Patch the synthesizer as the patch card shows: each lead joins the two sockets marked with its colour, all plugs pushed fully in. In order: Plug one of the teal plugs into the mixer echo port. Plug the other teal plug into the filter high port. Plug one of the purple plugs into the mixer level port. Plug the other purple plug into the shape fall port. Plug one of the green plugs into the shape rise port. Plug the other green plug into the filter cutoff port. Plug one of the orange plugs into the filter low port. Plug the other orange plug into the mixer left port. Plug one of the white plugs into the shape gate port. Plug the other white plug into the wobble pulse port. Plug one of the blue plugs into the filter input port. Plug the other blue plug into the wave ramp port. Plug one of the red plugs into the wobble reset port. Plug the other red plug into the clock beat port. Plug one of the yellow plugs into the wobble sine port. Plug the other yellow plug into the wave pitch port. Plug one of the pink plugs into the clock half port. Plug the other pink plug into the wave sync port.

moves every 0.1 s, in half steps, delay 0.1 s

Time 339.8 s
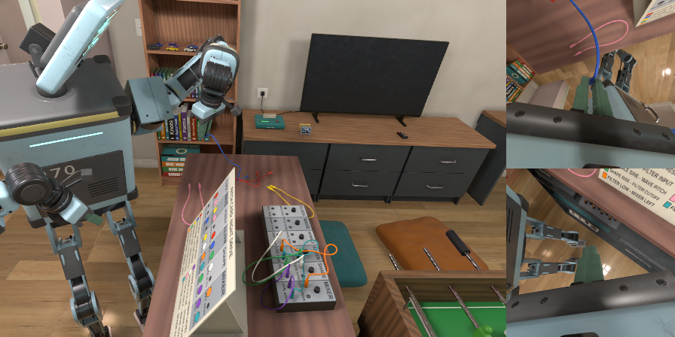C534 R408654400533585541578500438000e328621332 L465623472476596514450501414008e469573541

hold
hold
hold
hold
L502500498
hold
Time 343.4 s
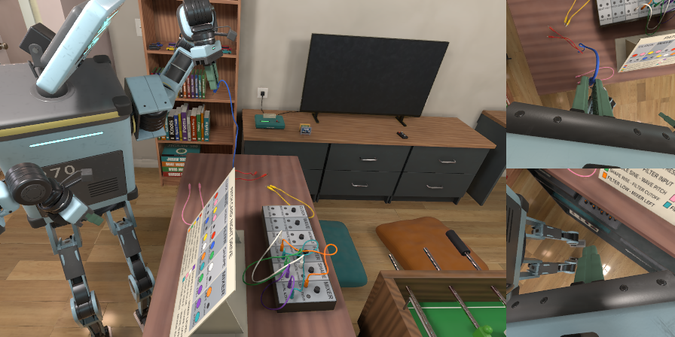C534 R408654400533585541578500438000e328621332 L475587485523597493468500405008e445572554

hold
hold
hold
hold
hold
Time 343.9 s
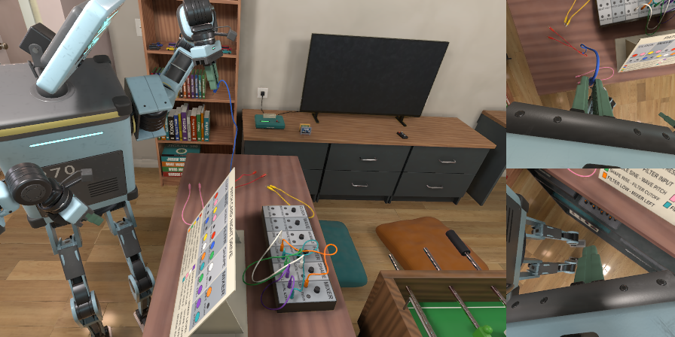C534 R407654400533585541578500438000e328621332 L475587485523597493468500405008e445572554

hold
hold
hold
hold
hold
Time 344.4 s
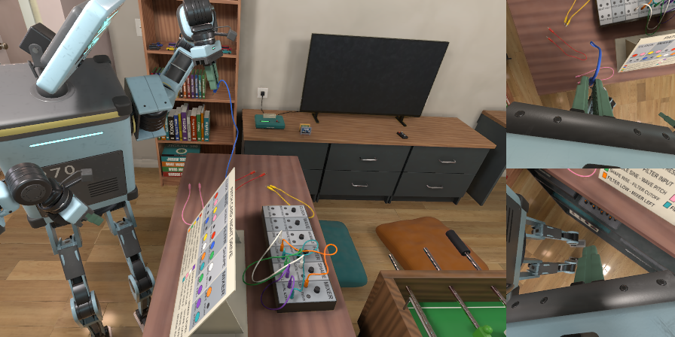C534 R407654400533585541578500438000e328621332 L475587485523597493468500405008e445572554

hold
hold
hold
hold
hold
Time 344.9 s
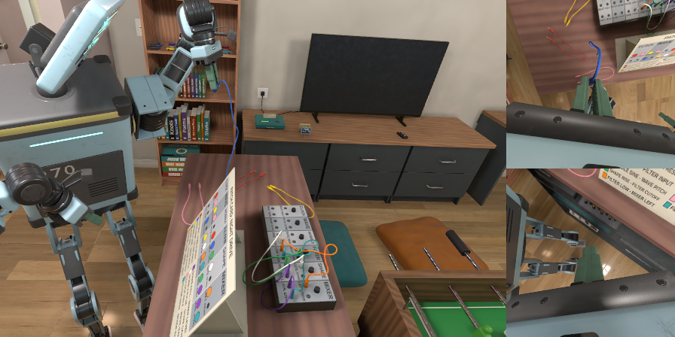C534 R407654400533585541578500438000e328621332 L475587485523597493468500405008e445572554

hold
hold
hold
hold
hold
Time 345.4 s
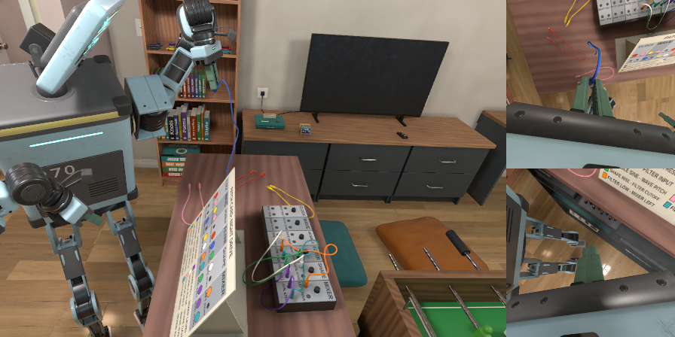C534 R407654400533585541578500438000e328621332 L475587485523597493468500405008e445572554

hold
hold
hold
hold
hold
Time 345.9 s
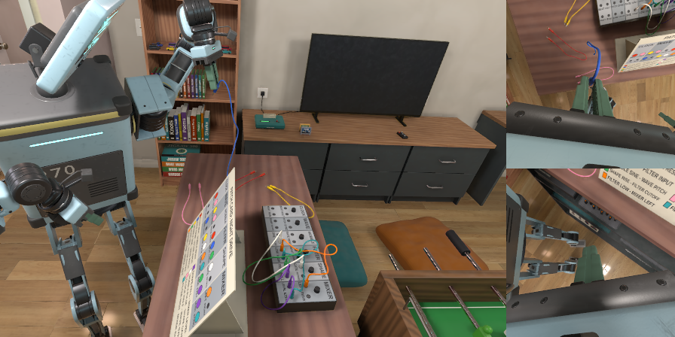C534 R407654400533585541578500438000e328621332 L475587485523597493468500405008e445572554

hold
hold
hold
hold
hold
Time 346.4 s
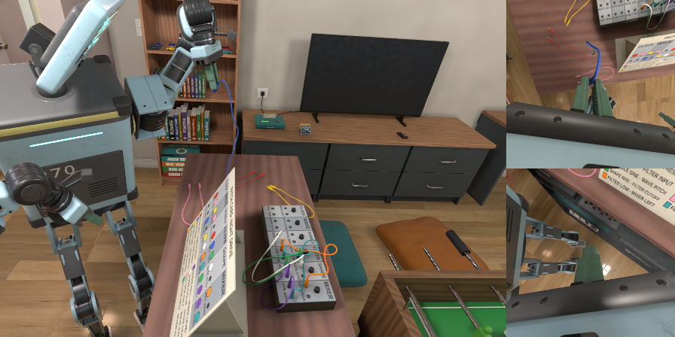C534 R407654400533585541578500438000e328621332 L475587485523597493468500405008e445572554

hold
hold
hold
hold
hold
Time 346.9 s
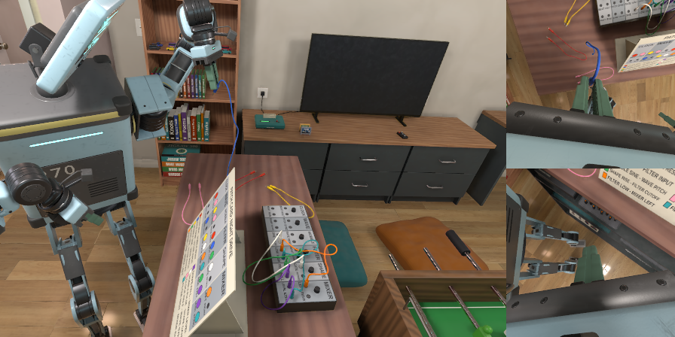C534 R407654400533585541578500438000e328621332 L475587485523597493468500405008e445572554

hold
hold
L509516498498506498500
L518534494497514495500
L526552492495522493500
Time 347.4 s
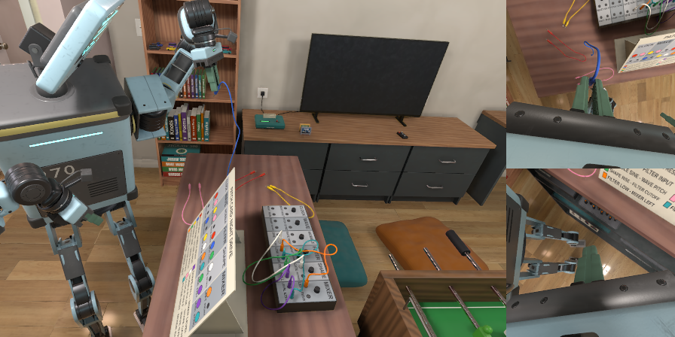C534 R407654400533585541578500438000e328621332 L476589484524597491465500406008e446573555

L533564489496528491500e515554518
L538572486494532489500e508558518
L538574484494534490500e515568518
L541574480495534493500
L546574479495534493500
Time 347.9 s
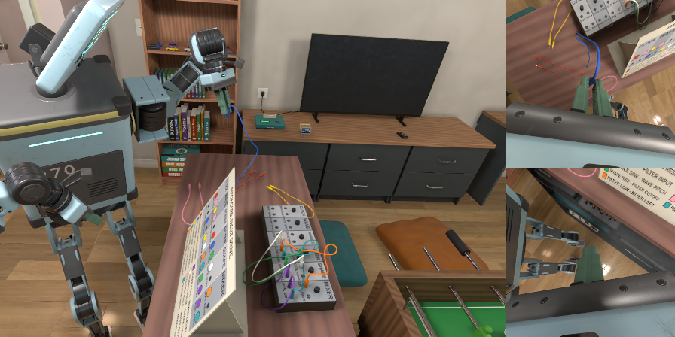C534 R407654400533585541578500438000e328621332 L485608481527594479440499420008e452589559

L546570477497534495500
L546566476498532498500
L549564472498532498500
L552564471500532498500
L552564471500532500500
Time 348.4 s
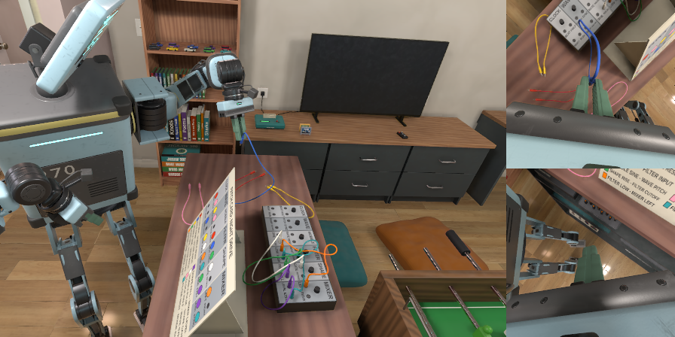C534 R407654400533585541578500438000e328621332 L498627473521593469418500443008e457600559

L551564472500530500500
L550562468500530500500
L550558460498532500500
L546550449497534497500
L541542437497532497500e561518456
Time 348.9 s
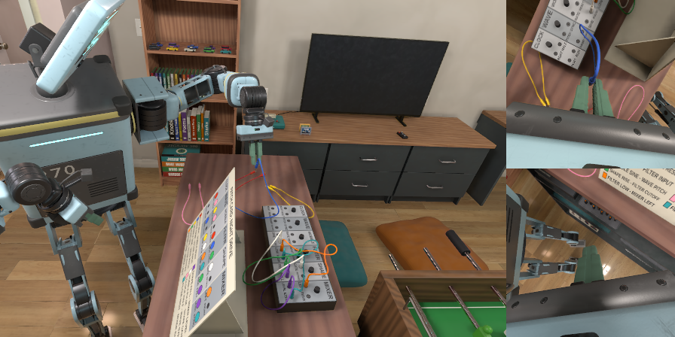C534 R408654400533585541578500438000e328621332 L513646462510592462403500475008e471602551

L535532428494530499500e562522450
L528524420492530498500
L523518415492528498500
L521512415492526498500
L519510414492522500500
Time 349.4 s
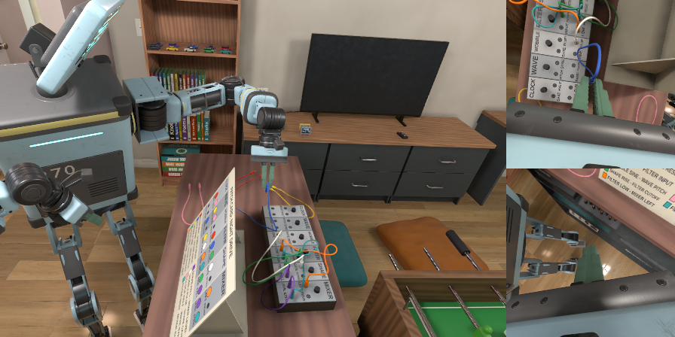C534 R408654400533585541578500438000e328621332 L521652440499589455400500503008e488607534

L517508414492518500500
L513504413492516500500
L513500413494512501500
L513498413496508499500
L518496418496502499500
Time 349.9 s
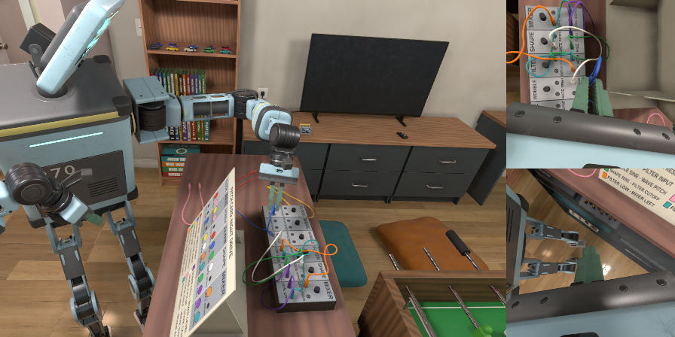C534 R408654400533585541578500438000e328621332 L524654418492587451401500516008e498611518

L538496439498490500500
L561496466500478500500e511500459
L567496505502472500500e503494488
L561498532504472499500e498492508
L547500537504476499500
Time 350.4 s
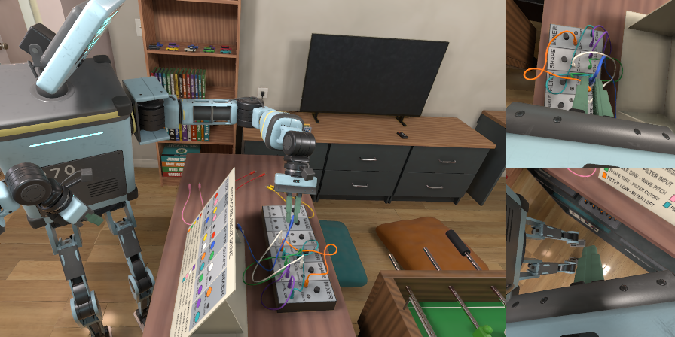C534 R408654400533585541578500438000e328621332 L538653409499587450400500500008e502613504

L531500527502482498500
L515500514
L505500505500498500500
hold
hold
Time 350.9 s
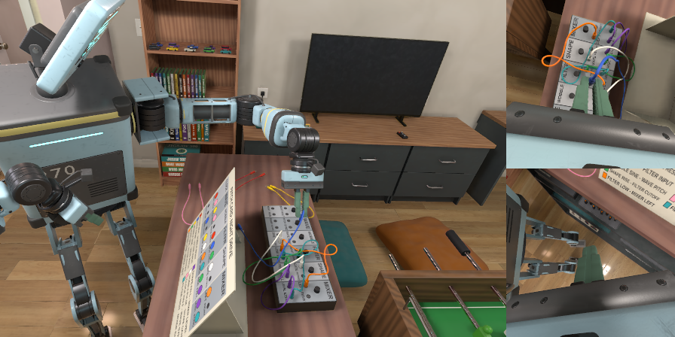C534 R407654400533585541578500438000e328621332 L544653414505588452401500490008e502612507

hold
hold
L500512500496500501500
L502526502490500500500
L503542505486502499500
L503552505482502498500
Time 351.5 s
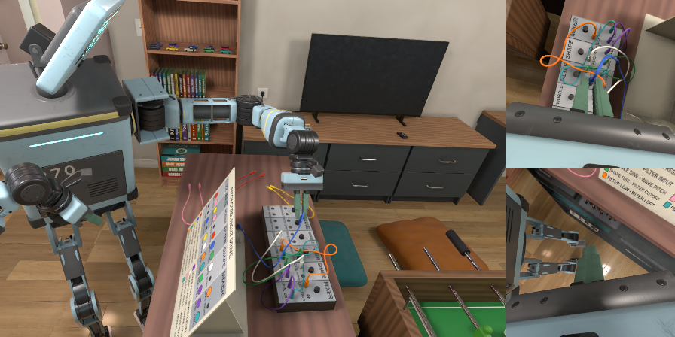C534 R407654400533585541578500438000e328621332 L544656414505586449401500490008e501613509

L503560505480502498500
L503560503482502498500
L502558498488500499500
L501554496
L499542494
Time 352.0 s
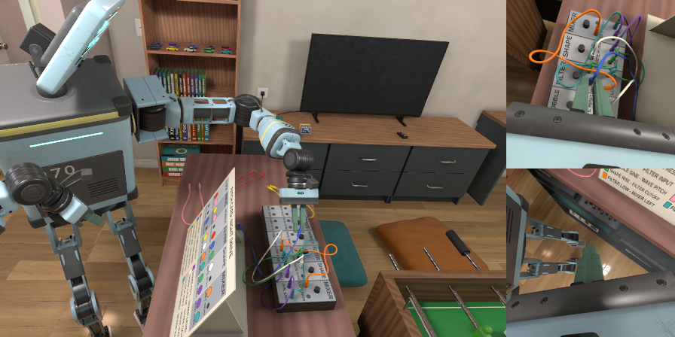C534 R407654400533585541578500438000e328621332 L544671415505577436400500491008e499616514

L499528494
L500514498
hold
L500500500
L500500500
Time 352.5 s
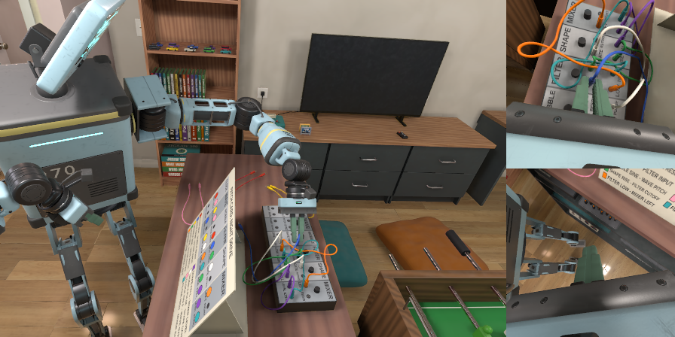C534 R408654400533585541578500438000e328621332 L544678414505577436400500491008e500618512

hold
L500504500498502500500
L502508498
L502510498
L500510498
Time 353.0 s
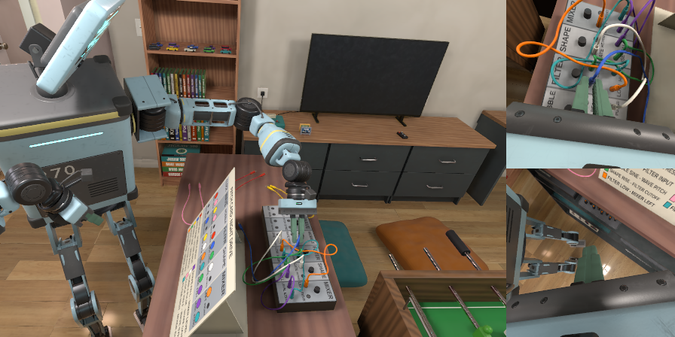C534 R407654400533585541578500438000e328621332 L545679414505576435400500492008e500618512

L498512500
L498512500
L500512500
L500516500500500500500
L500518500
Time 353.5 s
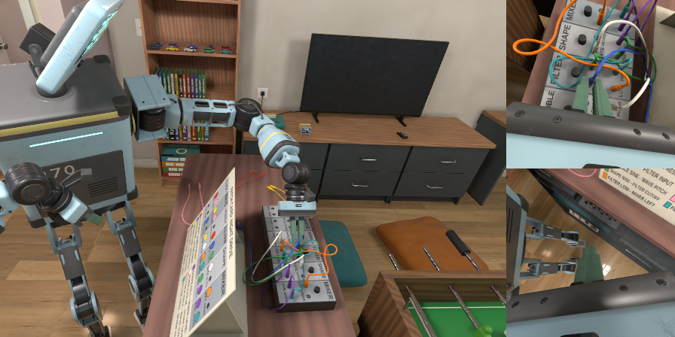C534 R407654400533585541578500438000e328621332 L545681414505576435400500492009e500619512

L500522500
L500522500
L500502498502500500500
hold
hold
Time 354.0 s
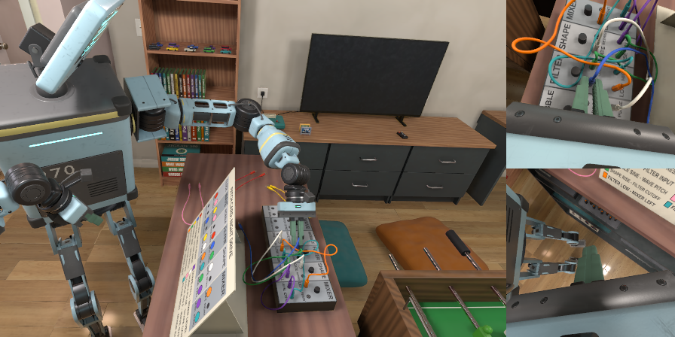C534 R408654400533585541578500438000e328621332 L545682414505576435400500492008e500619512

hold
hold
hold
L500504500502500500500
L500506500
hold
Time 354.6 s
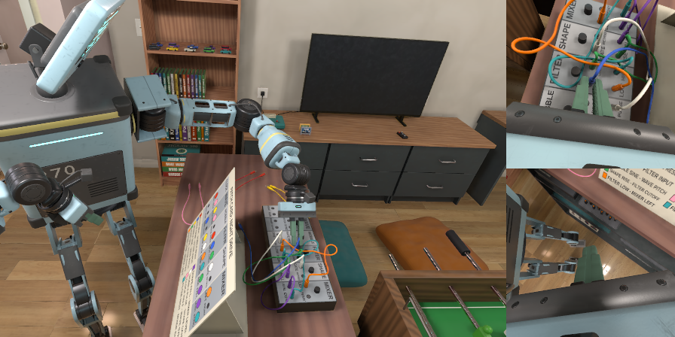C534 R407654400533585541578500438000e328621332 L545682414505576435400500492008e500619511

hold
L500512500
L500518502502500500500
L500524502504500501500
L502530502506500501500
hold
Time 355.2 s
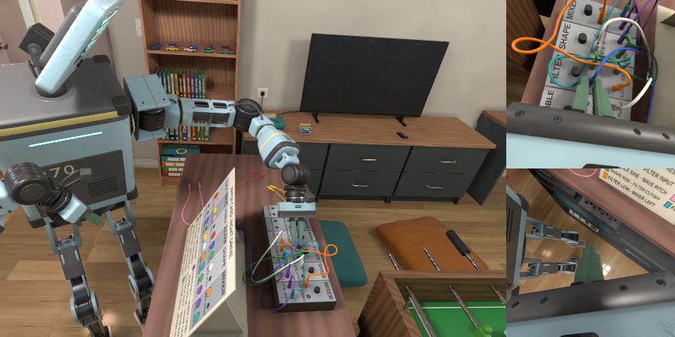C534 R407654400533585541578500438000e328621332 L545682414506575434400500491008e500620511

hold
hold
L499532504
L501536506504500501500
L501542506504500501500
L501544506506500501500
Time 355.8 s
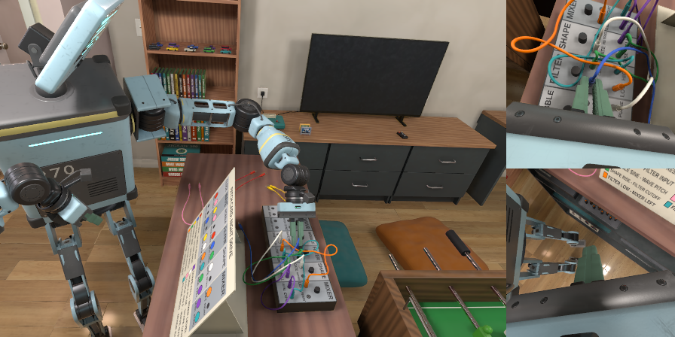C534 R407654400533585541578500438000e328621332 L545683414506574433400500491009e500620512

L501540506
hold
hold
L501526506
L501514506508502502510
L501512506508502502508
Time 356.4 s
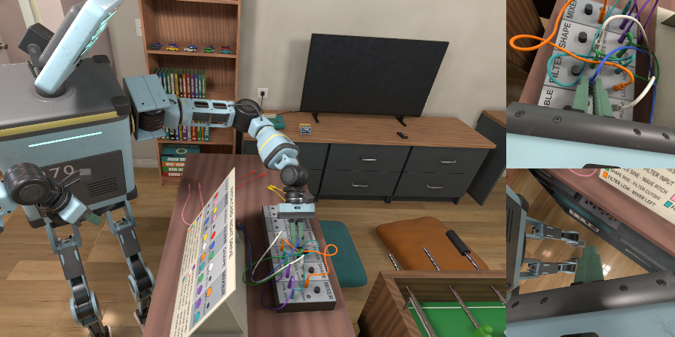C534 R407654400533585541578500438000e328621332 L545684414506574433400500491010e500620512

hold
hold
hold
hold
hold
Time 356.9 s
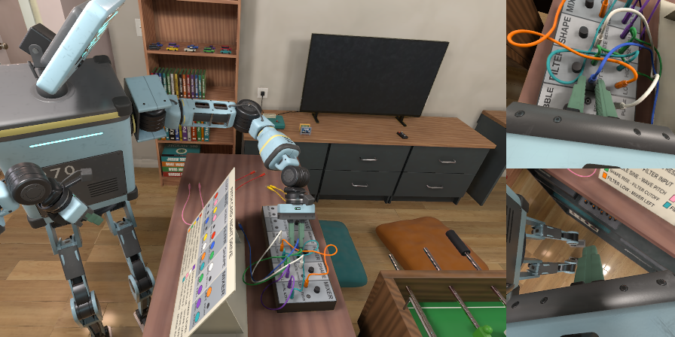C534 R407654400533585541578500438000e328621332 L545685415505576435400500492016e500620512

R500502500
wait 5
L498502500
hold
hold
hold
L500484508504500501500
L498464518508500502500
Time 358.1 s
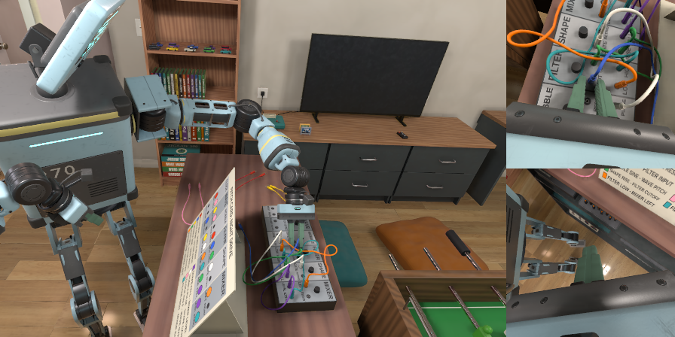C534 R407654400533585541578500438000e328621332 L544685415505576435400500492017e500620512

L498440528512500501500
L497424534516500502500
L497420534518498502500
L497426532518500502500
L496442526514500501500
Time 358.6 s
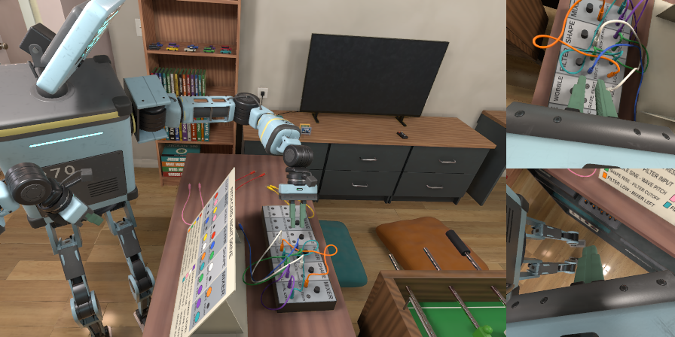C534 R407654400533585541578500438000e328621332 L544668422505583444400500491017e498614517

L498460518510500500500
L500480510
L500494502
hold
hold
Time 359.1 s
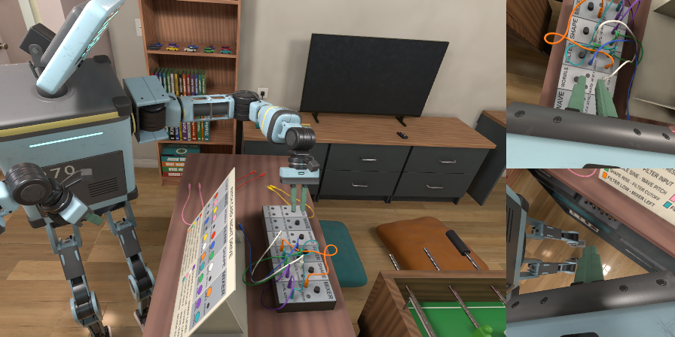C534 R407654400533585541578500438000e328621332 L544658426505587451400500491017e498612518

L488500516508496502523
L476500536518490504500
L463496557528486504500
L451496573536482506500
L442500584541478509500
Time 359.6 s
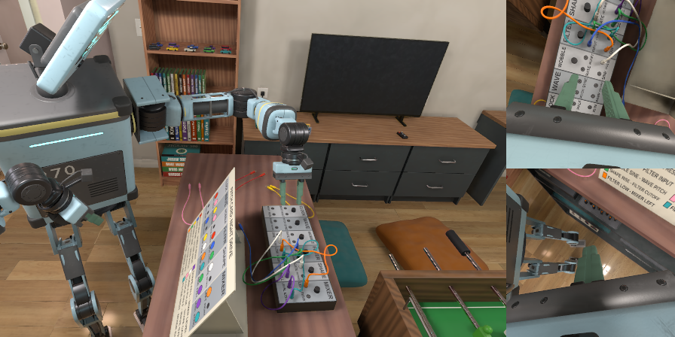C534 R408654400533585541578500438000e328621332 L537658436506594466401500483040e496611521

L438506587544476512500
L434514584546476514500
L433522579546476516500
L437526570543478518500
L444528557537482516500
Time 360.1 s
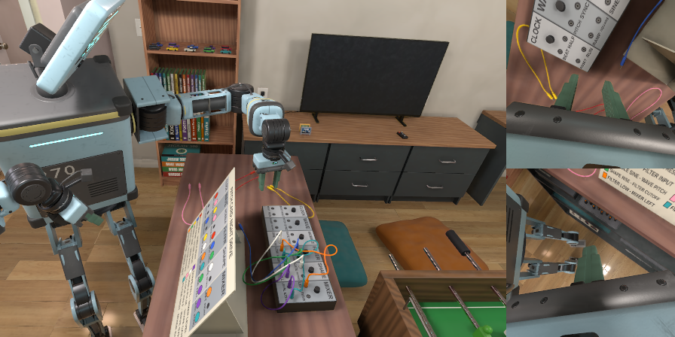C534 R407654400533585541578500438000e328621332 L518662460495599510408500460040e493609527

L456524543529486515500
L468516532522488511500
L484508517511494507500
hold
hold
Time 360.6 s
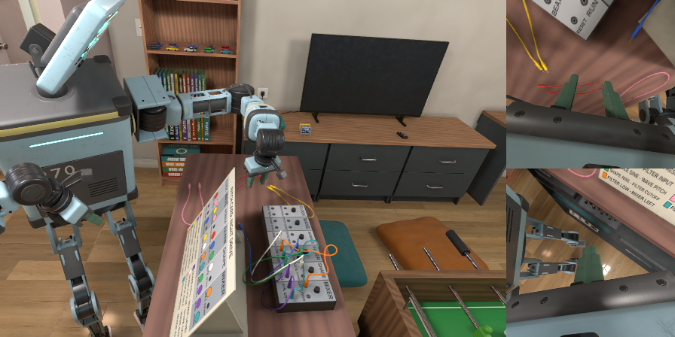C534 R407654400533585541578500438000e328621332 L511666467486596526412500452040e493610526

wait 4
L500500498
hold
hold
hold
L498510491507492504496
L496520483513484507500
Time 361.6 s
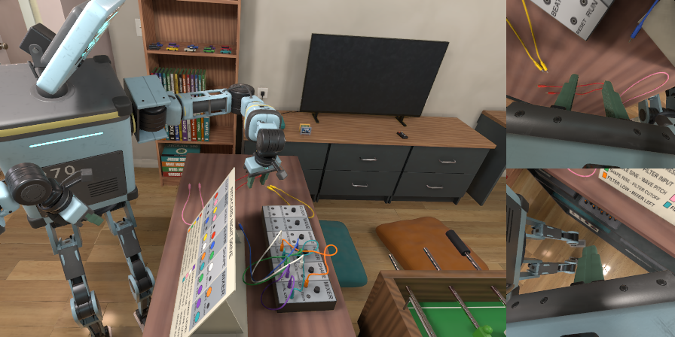C534 R407654400533585541578500438000e328621332 L511666467486596526412500452040e494610526

L494532472520476513500
L492540461523468517500e530526429
L486546454522466519500
L482546453520468519500
L475554456516474518500
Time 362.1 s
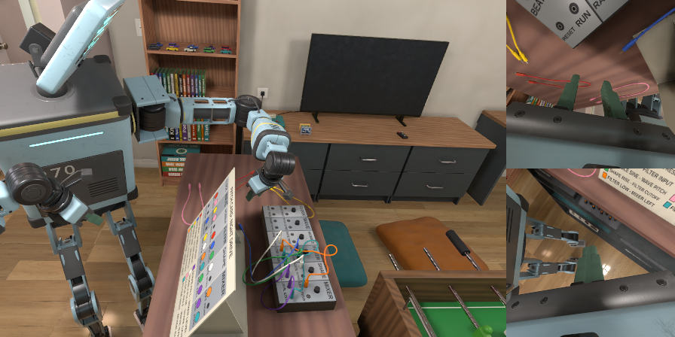C534 R408654400533585541578500438000e328621332 L509675458466587536426500432036e500616510

L473554457511480513500
L472550461508484508500
L472542467505488505500
L479532475503492505500
L485524482501494504500
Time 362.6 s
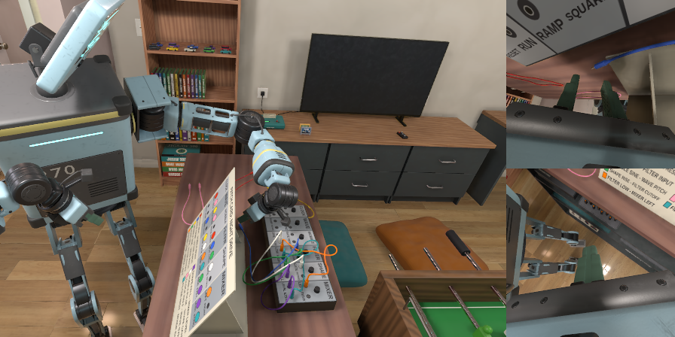C534 R408654400533585541578500438000e328621332 L501688447449578538441500420036e503625496

L492514490
L497504497500500500500
hold
hold
L502500500500500500495
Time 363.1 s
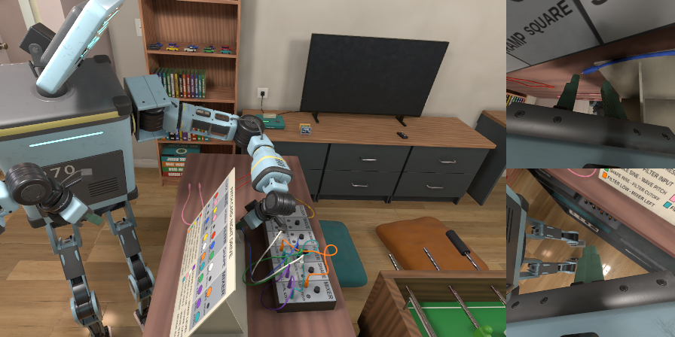C534 R407654400533585541578500438000e328621332 L499692445447576537443500418036e503627494

L500504500
L498508500498498500500
L496510501
L498510502
L500512500
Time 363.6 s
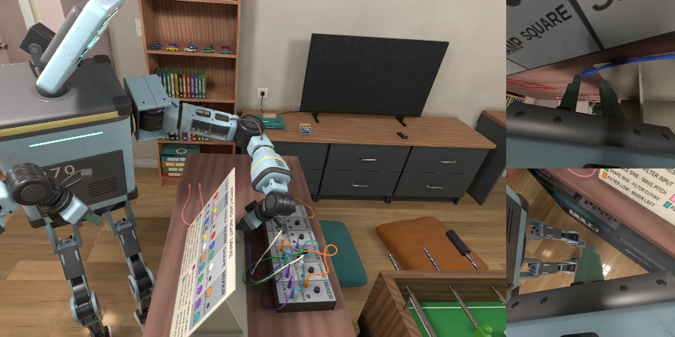C534 R407654400533585541578500438000e328621332 L499693445447577536443500418031e502628494

L500510500
L500510500
L500510500500500498500
L500510500
L500510500
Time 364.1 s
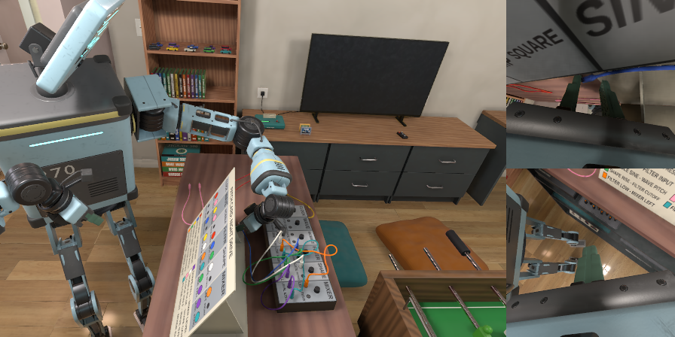C534 R407654400533585541578500438000e328621332 L499696445447577536443500418031e502629494

L500500500
hold
hold
hold
hold
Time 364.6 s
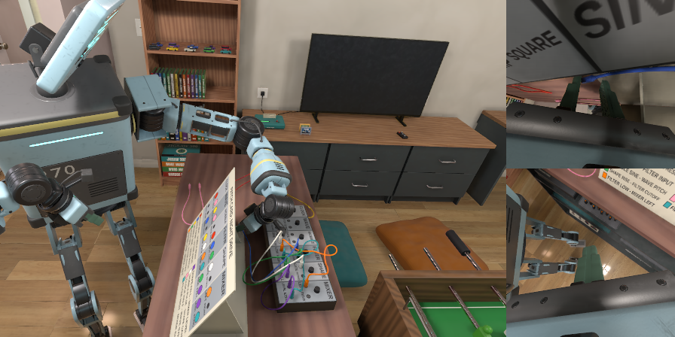C534 R407654400533585541578500438000e328621332 L499696445447577536443500418031e502629494

hold
L500500500500500500469
hold
hold
hold
hold
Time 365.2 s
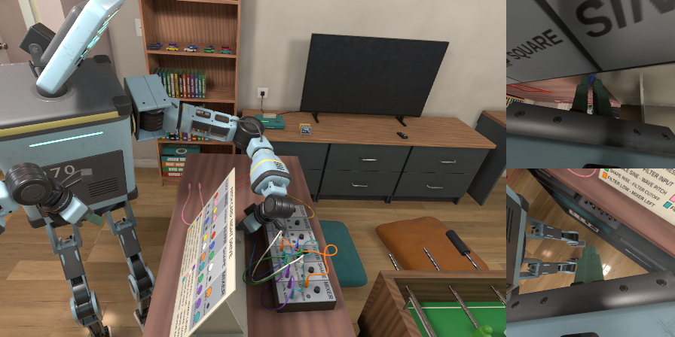C534 R407654400533585541578500438000e328621332 L499696445447577536443500418008e502629494

hold
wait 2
L501500504500502500500
L501500513500506500500
L504500519500510502500
L505500524500512502500
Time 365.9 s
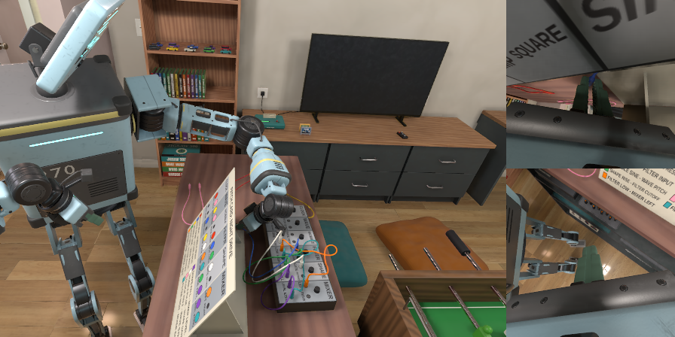C534 R407654400533585541578500438000e328621332 L499696447449577538441500420008e502628494

L505500526502512500500
L505500524502512500500
L504500519500510500500
L501498513500508500510
L501500506500504500505
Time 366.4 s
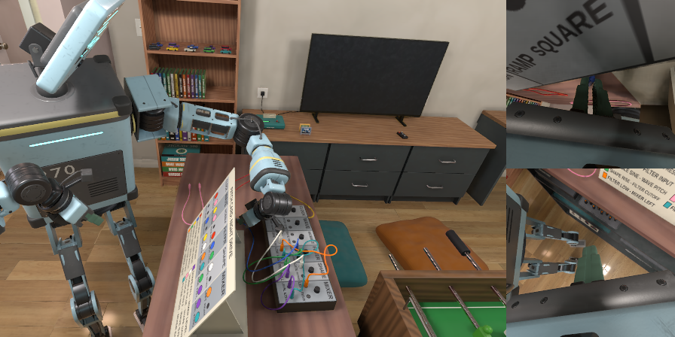C534 R407654400533585541578500438000e328621332 L500696453453576544432500427014e502627498

hold
L500500500
hold
hold
L500500502
L499502504500500498500
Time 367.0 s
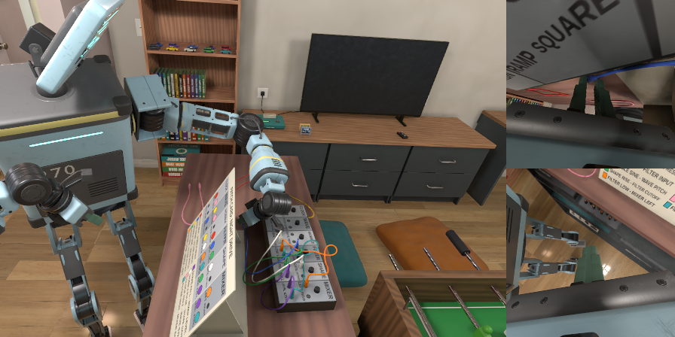C534 R407654400533585541578500438000e328621332 L500696453453576544432500427013e502627498

L497504503
L498508502
L500500500
hold
hold
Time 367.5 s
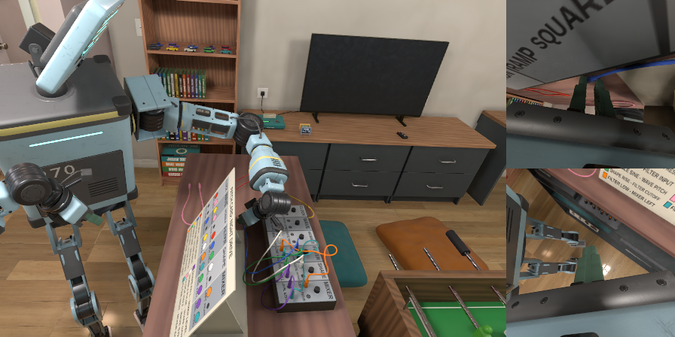C534 R407654400532585541578500438000e328621332 L500696453453577544432500427013e502627498

hold
hold
hold
L500500502500500500487
hold
hold
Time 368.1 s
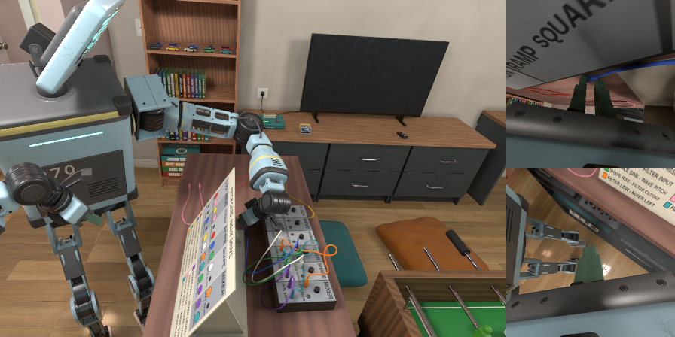C534 R407654400533585541578500438000e328621332 L500696454453577544432500427013e502627498

hold
hold
hold
hold
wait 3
L503500503500512500500
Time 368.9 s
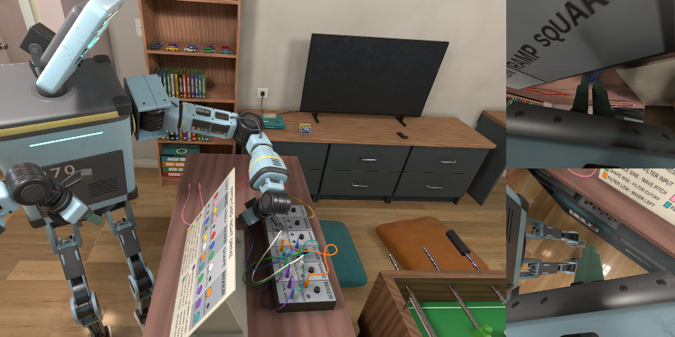C534 R407654400533585541578500438000e328621332 L500696454453577544432500427008e502627498

L509500506500524502500
L514500509500532500500
L518500510500538500500
L516500510500534500500
L513500507500526500513
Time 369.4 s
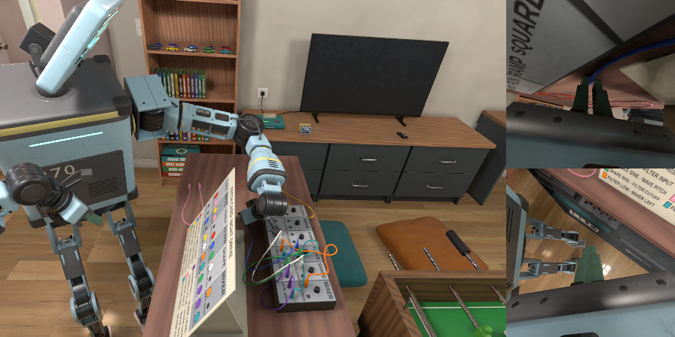C534 R407654400533585541578500438000e328621332 L503696456464577553417500445008e502628496

hold
L502500500500504500500
hold
hold
hold
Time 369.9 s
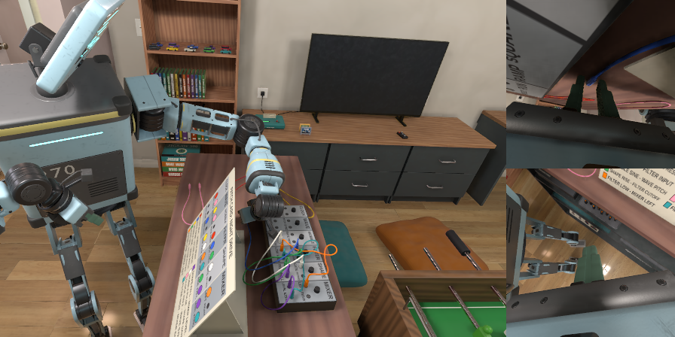C534 R407654400533585541578500438000e328621332 L505696457471577557411500455021e502628496

hold
L498500502
L493500503500500498500
L491502504500502498500
L495506503
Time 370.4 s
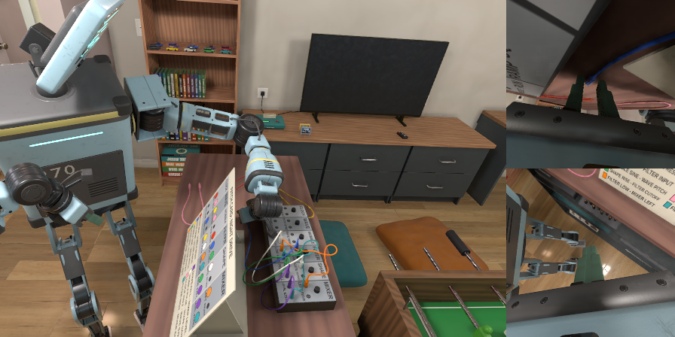C534 R407654400533585541578500438000e328621332 L504696457472577557410500456021e502628496

L500508502
L500510500
L500500500
hold
hold
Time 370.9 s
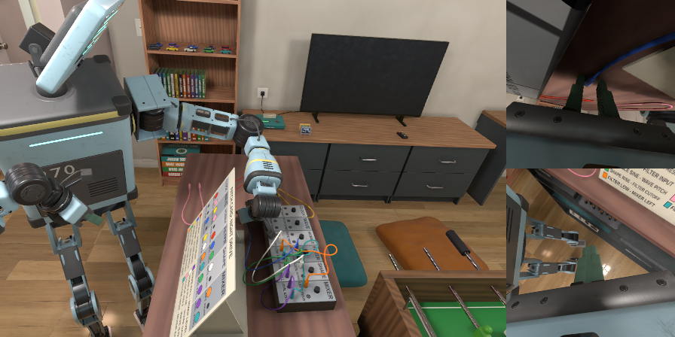C534 R407654400533585541578500438000e328621332 L503697457472577558410500456021e502628496

hold
hold
hold
L500500500500500500479
hold
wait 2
